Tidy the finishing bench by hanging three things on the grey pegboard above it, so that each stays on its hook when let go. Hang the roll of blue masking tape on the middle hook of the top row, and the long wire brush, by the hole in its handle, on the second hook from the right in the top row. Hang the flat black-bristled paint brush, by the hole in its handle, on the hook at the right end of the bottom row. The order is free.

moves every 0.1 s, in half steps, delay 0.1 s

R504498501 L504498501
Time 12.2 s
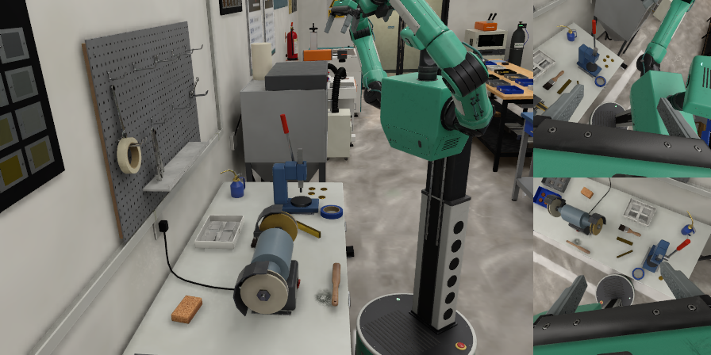C522 R571540742459588477455503589110e617546826 L586528651496566575594477525110e636557565

R495508493498500500500
R480522483496500497500
R462540470493498493500
R446558457491498491500 L502500498
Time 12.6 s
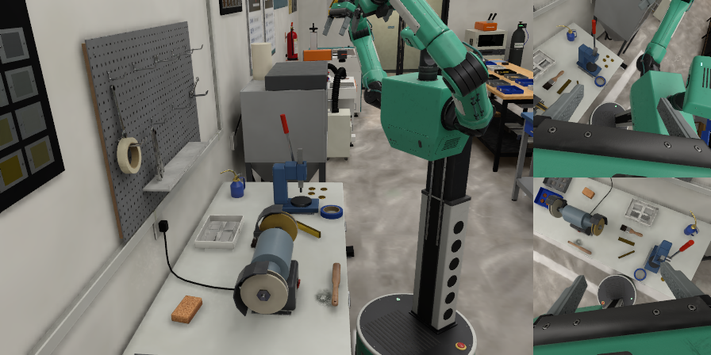C522 R568543740460588475455505589110e616546826 L586527651496566575594477525110e636557565

R437568452490498488500
R437572452488500488500
R438576454486500488500
R442578459486500486500
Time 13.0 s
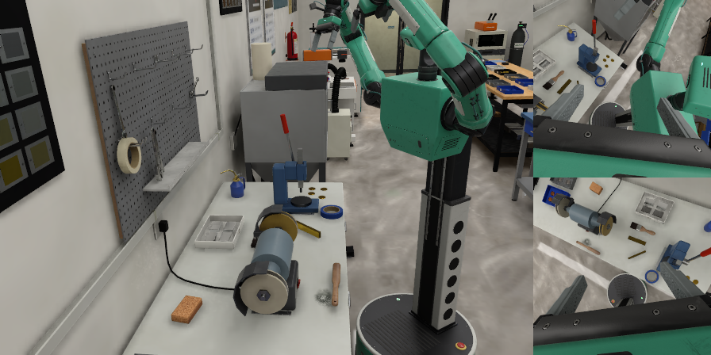C522 R554558730468589468456516588110e606548826 L586528651496566575594477525110e636557565

R445580461488500486500
R447584465488502484460
R450588468487502482460e439528499
R455594475487502480460e439536501
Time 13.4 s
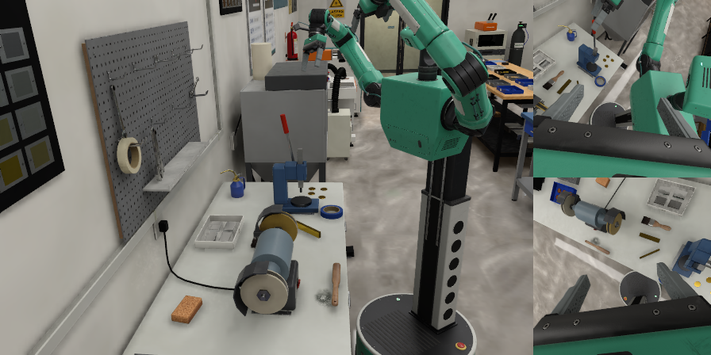C522 R542575722479589460459529586089e595551825 L586528651496566575594477525110e636557565

R462598482489502480464e445542504
R469600491489504478500
R482604501490506476500
R493606509490506476500
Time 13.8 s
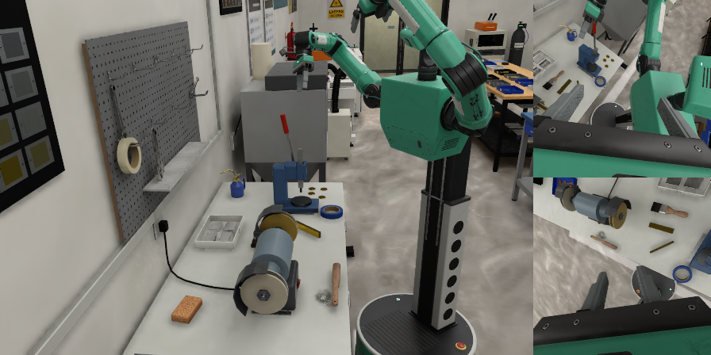C522 R534597719492588453467542584043e584559826 L586528651496566575594477525110e636557565

R503604519490506476500
R512604528491506476500
R520586529495504481500
R520564525496504485500
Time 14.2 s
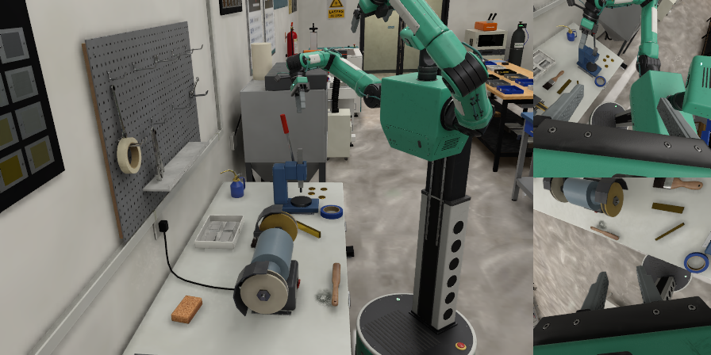C522 R535619724505584447479553582043e579578832 L586528651496566575594477525110e636557565

R521546521498502490500e501574518
R521542519499502492500e514530512
R527550524499502492500e539472512
R537568536498502488500e557442513
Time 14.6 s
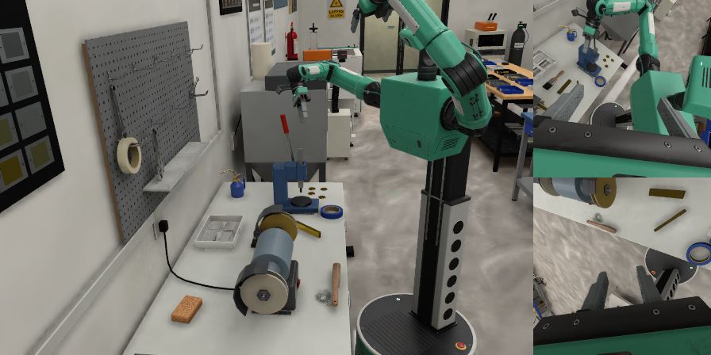C522 R538629728511583445484557581043e580593837 L586528651496566575594477525110e636557565

R546580545496502487500
R551584550496504489500
R553584551495504493500
R555584549495502495500
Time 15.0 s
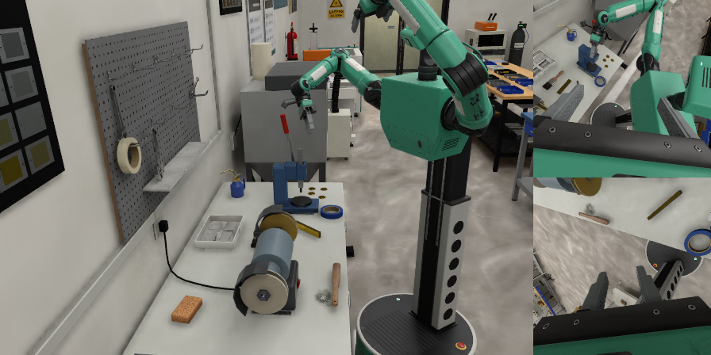C522 R547646737516579441491560579043e593580840 L586528651496566575594477525110e636557565

R557584547496500497500
R558584545496500501500
R560586544495500507500
R558584541496500512500
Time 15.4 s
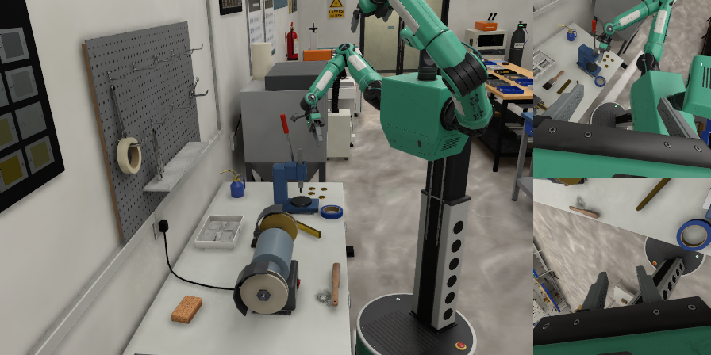C522 R558664747516576438492564576043e603574840 L586528651496566575594477525110e636557565

R557586539498500516500
R556590533497498520500
R552592528498496524500
R549596524502496529500
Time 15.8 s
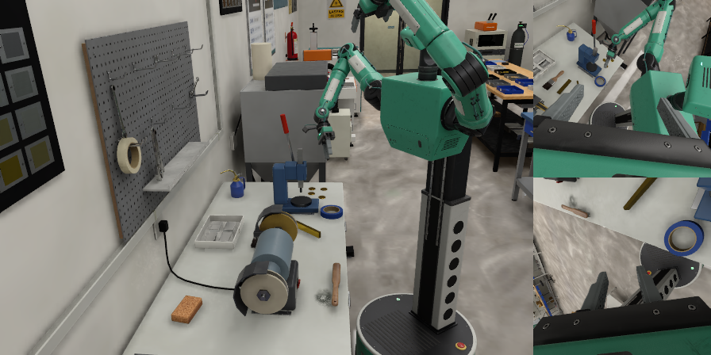C522 R569683754506576435484565574043e607575841 L586528651496566575594477525110e636557565

R546598517505496531500
R539594510507494533500
R534592505511494536500
R526588500515492535500
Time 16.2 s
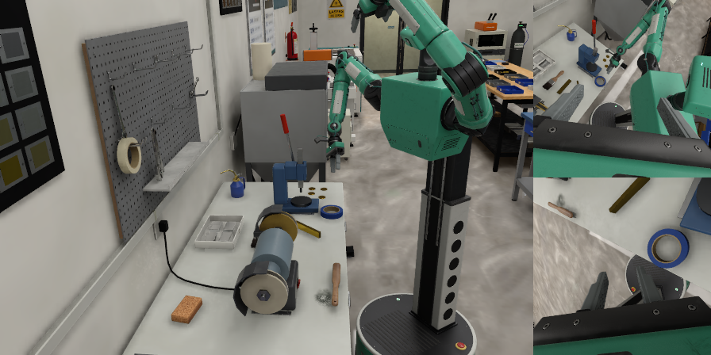C522 R577703757491577437466557575043e604585844 L586528651496566575594477525110e636557565

R523582493517492533500
R518580489519492531500
R512578486522492530500
R509576483526490528500
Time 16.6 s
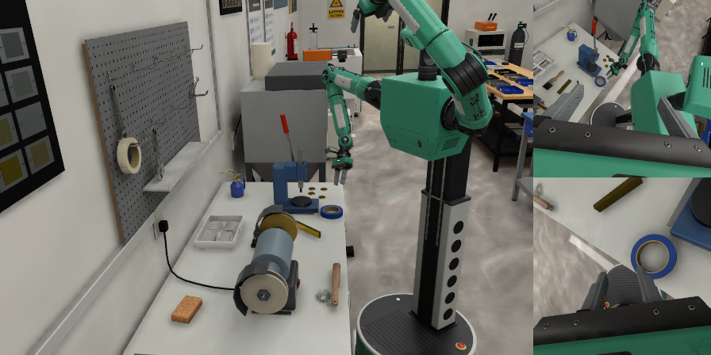C522 R581721756475581446451537578043e586600841 L586528651496566575594477525110e636557565

R509574479528488527500
R506572477529488523500
R502566476527488520500
R499554478524490516500
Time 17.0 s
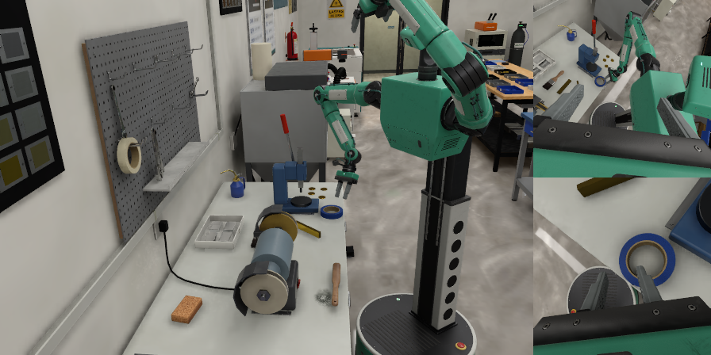C522 R582736752465584460439512579043e574623835 L586528652496566575594477525110e636557565

R500538484517492511500
R501518492509496505500
hold
hold
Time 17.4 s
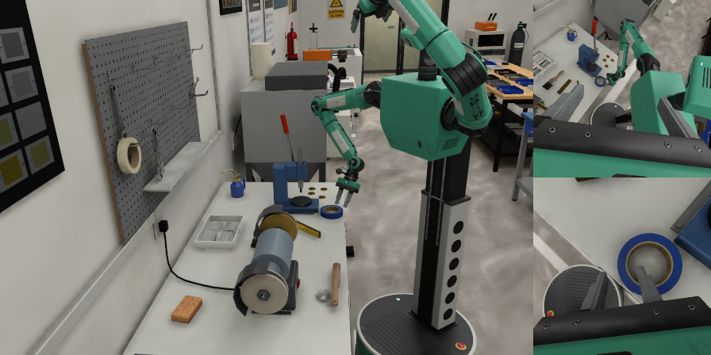C522 R582743749461586467435500576043e570636829 L586528651496566575594477525110e636557565

hold
hold
hold
R502496498
hold
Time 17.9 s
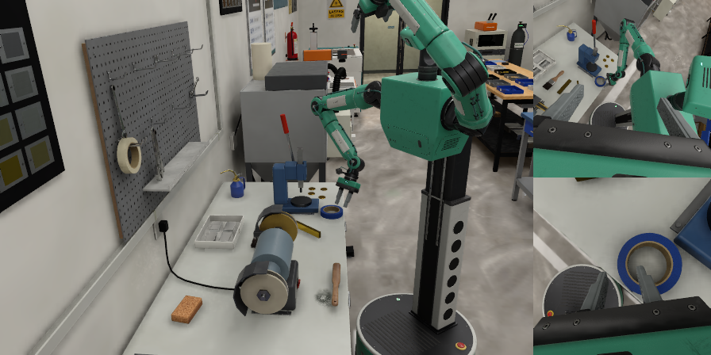C522 R582743749461586467435500576043e570636829 L586528651496566575594477525110e636557565

hold
hold
R499520496
R493542491
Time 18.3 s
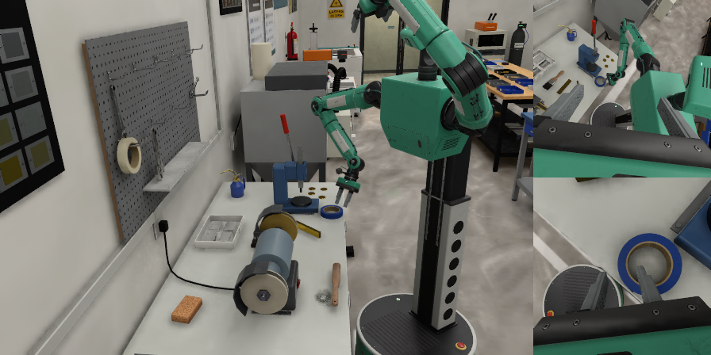C522 R582743749461586467435500576043e570635829 L586528651496566575594477525110e636557565

R490552488
R490548488500500500494
R495538493
R499522496
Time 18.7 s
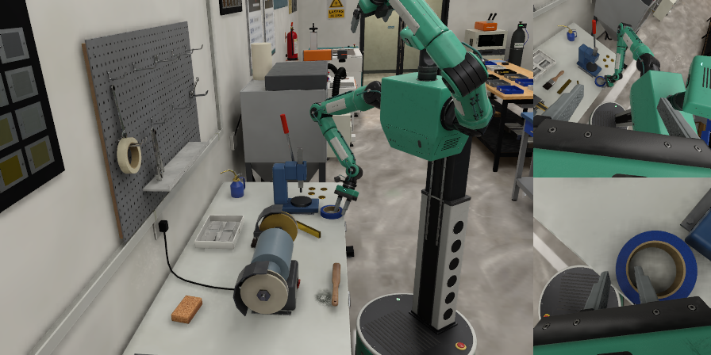C522 R579754747461586467435500576037e568643825 L586528651496566575594477525110e636557565

R500510498
hold
hold
R502498500500500500475
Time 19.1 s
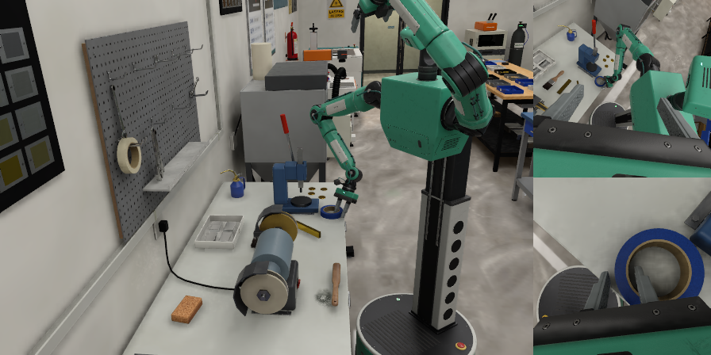C522 R579756746461586467435500576037e568645823 L586528651496566575594477525110e636557565

hold
hold
hold
R502494498
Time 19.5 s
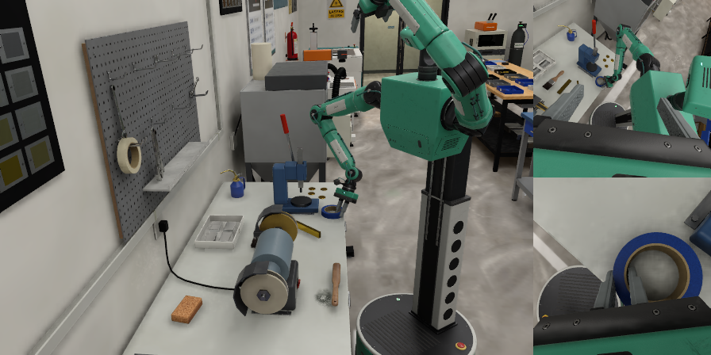C522 R579756746461586467435500576019e568645823 L586528651496566575594477525110e636557565

R505480497
R507464493500500502490
R514452486
R519446479
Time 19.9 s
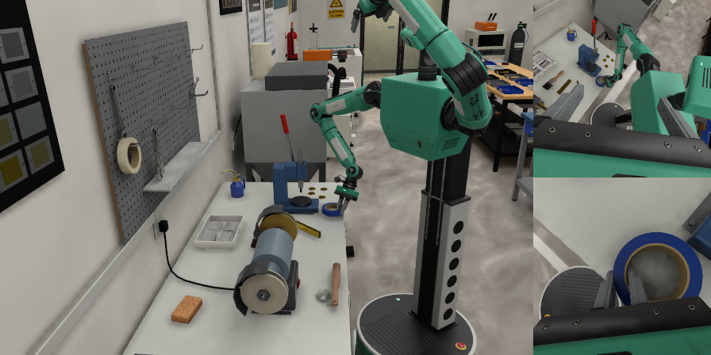C522 R580752746461586467435500576019e568643824 L586528651496566575594477525110e636557565

R519450479
R515462482e494494499
R509480491e492496497
hold
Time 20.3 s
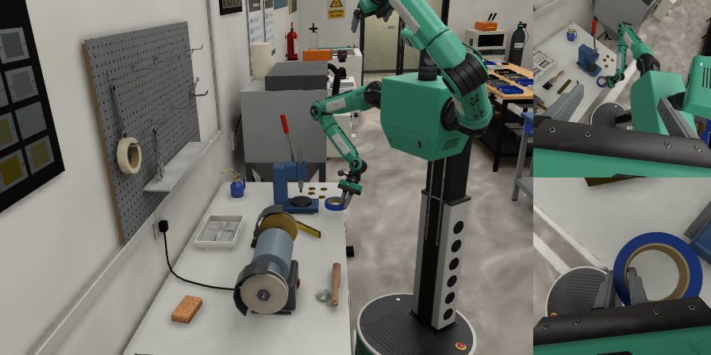C522 R583743742461586467435500576018e568641825 L586528651496566575594477525110e636557565

hold
hold
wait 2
R504498499
hold
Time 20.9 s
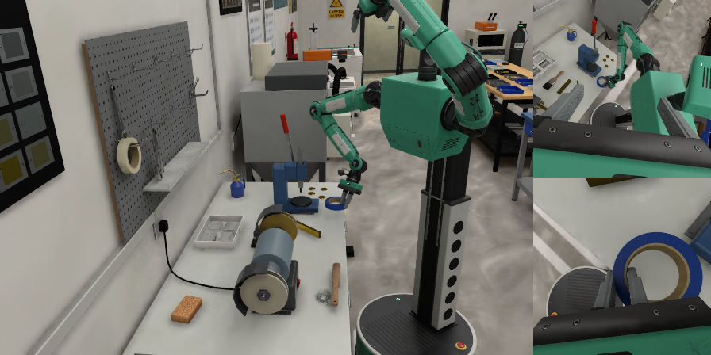C522 R583743742461586467435500576018e568641825 L586528651496566575594477525110e636557565

hold
hold
R484486487498498502500
R463474474496496501500
R442462459493492503500
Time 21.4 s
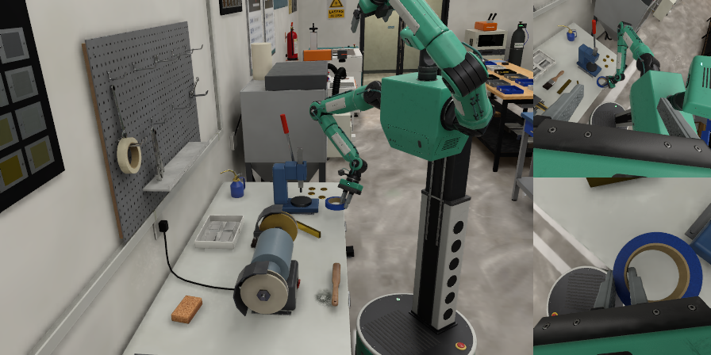C522 R582742741461585466435500576018e567641825 L586528651496566575594477525110e636557565

R427452448491490503500
R420442443491488503500
R422438443491488503500
R424434444491490505500
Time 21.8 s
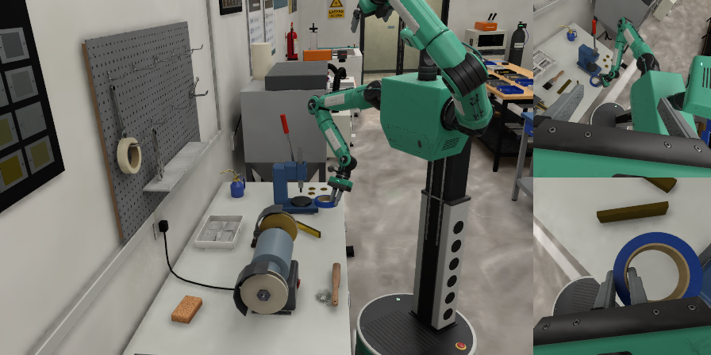C522 R568733731462583459430503571018e565634826 L586528651496566575594477525110e636557565

R426432444493492505500
R428430444495492505500
R430426443495494505500
R432424445497496506500
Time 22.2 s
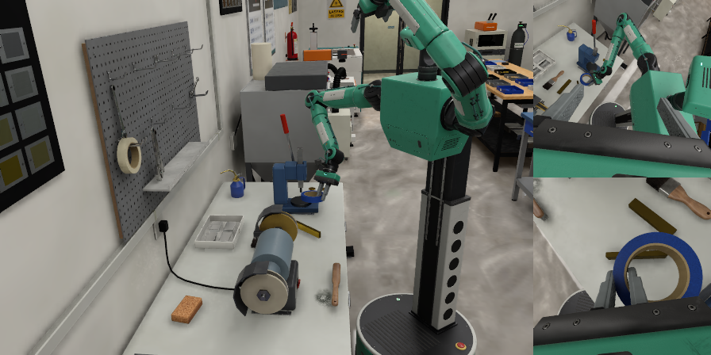C522 R551719719463580452425505566018e562628825 L586528651496566575594477525110e636557565

R435422448497496508500e471478479
R435418450498496510500
R439414450500496510500
R441412452500498510500
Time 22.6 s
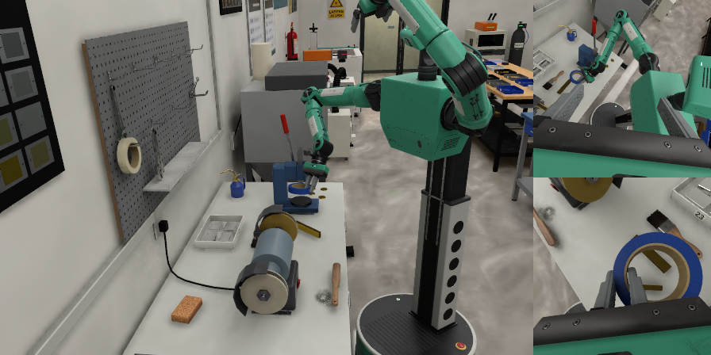C522 R537704708461577449422503563018e556624821 L586528651496566575594477525110e636557565

R443408453500500512500
R444408455500500512500
R444406457502500514500
R446406459502500516500
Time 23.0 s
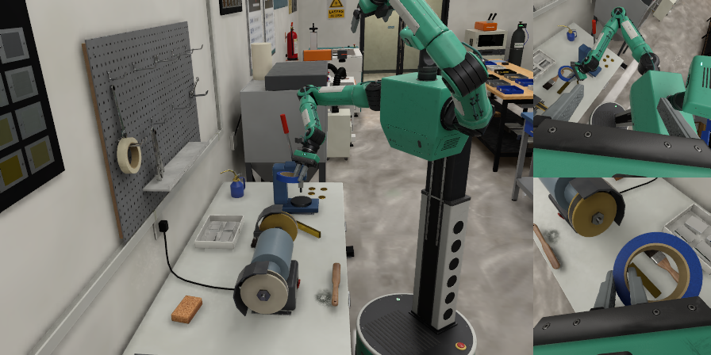C522 R524685699456574449422496562018e551620816 L586528651496566575594477525110e636557565

R445404461501500518500
R445402463503502519500
R445402465503502521500
R444402467503502523500e471466463
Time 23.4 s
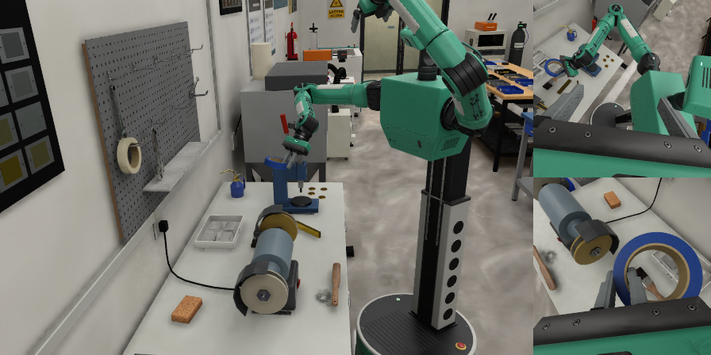C522 R512666690448569451423486562018e545615810 L586528651496566575594477525110e636557565

R442400467502502525500e472466459
R442400469504502525500
R442400471504502525500
R441400473506502527500
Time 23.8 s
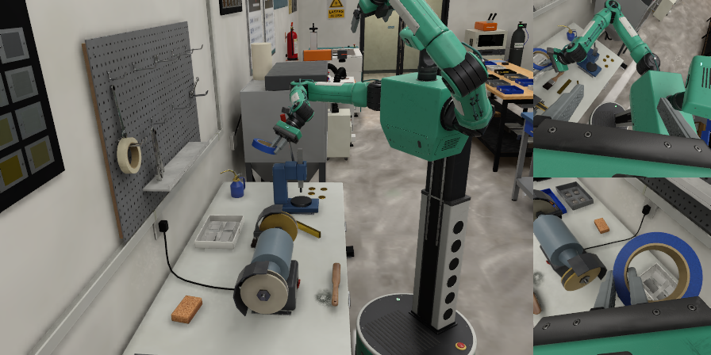C522 R499646684436561453427472562018e539609802 L586528651496566575594477525110e636557565

R439400472506502529500
R439400474506502529500
R437400476505502531500
R437400478507502531500
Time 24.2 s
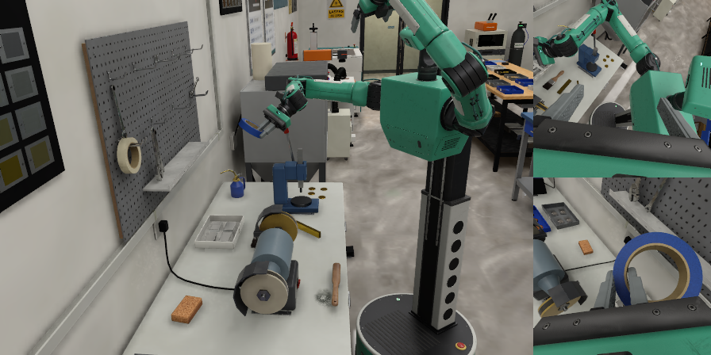C522 R485626678425549456435456562018e535603795 L586528651496566575594477525110e636557565

R435400478507502533500
R435402478507502533500
R435404478507504533500e487466455
R434404480509504536500e488468458
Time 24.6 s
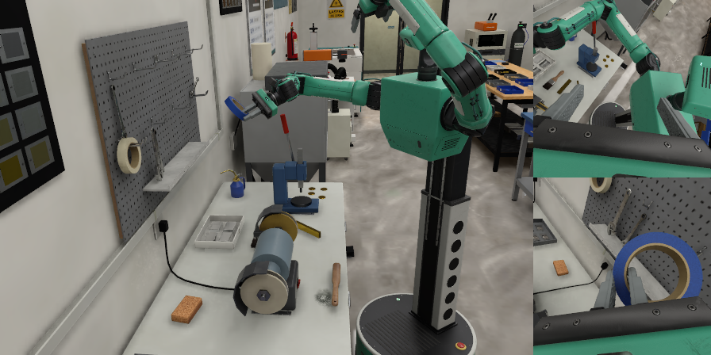C522 R471605673415533459448439560018e532597787 L586528651496566575594477525110e636557565

R434404482509504536500
R432408481509504536500
R430404481509504536500
R430406483508506538500
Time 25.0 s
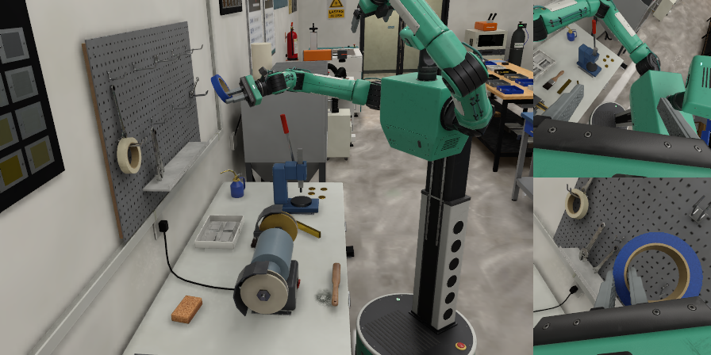C522 R455586669408513463466425557018e530591778 L586528651496566575594477525110e636557565

R432408483508506538500
R434412484507506535500
R438416484507506533500
R453436489506504527500
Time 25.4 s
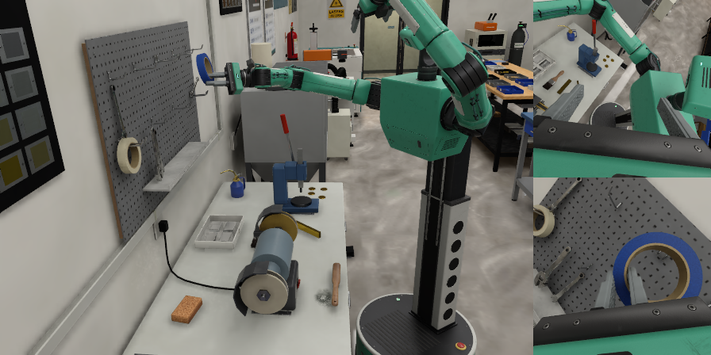C522 R440567665406491467489416553018e528588767 L586528651496566575594477525110e636557565

R469456493503502519500
R486476498500500510500
hold
hold
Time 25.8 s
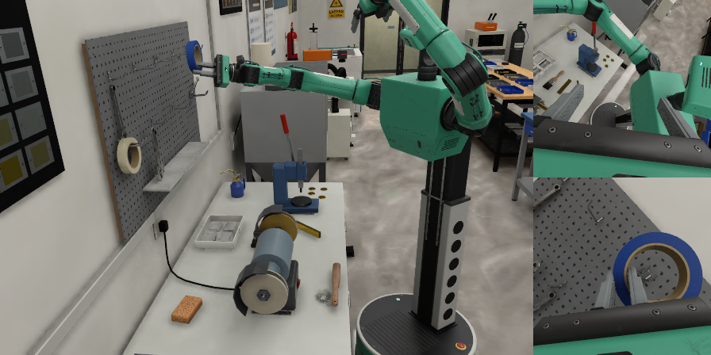C522 R431557663407479469503414550018e527586761 L586528651496566575594477525110e636557565

hold
hold
hold
R481498503
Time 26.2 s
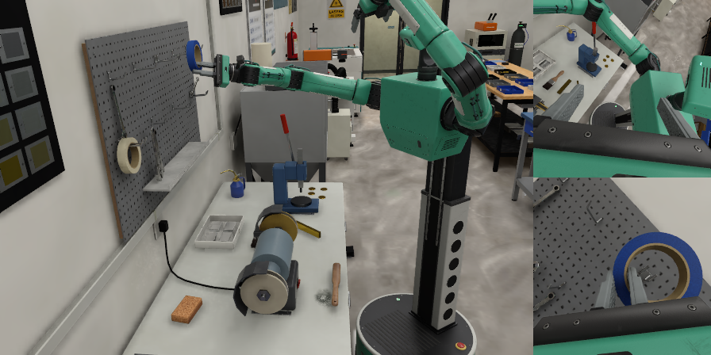C522 R431557663408479469503414550018e527587761 L586528651496566575594477525110e636557565

R460500508
R444500512
R442502511
R442504511
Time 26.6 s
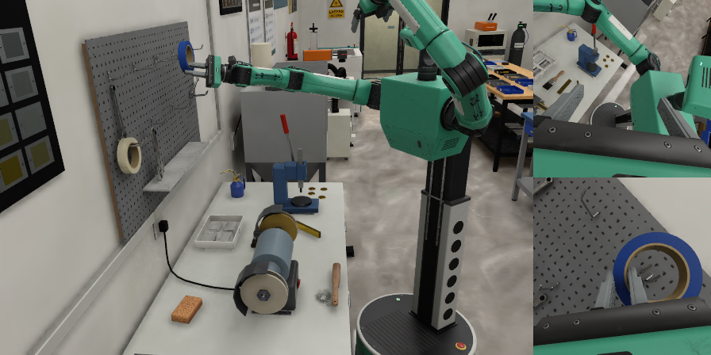C522 R422557664408479469503414551018e527587757 L586528651496566575594477525110e636557565

R448506510
R456512509
R465522507
R479530503
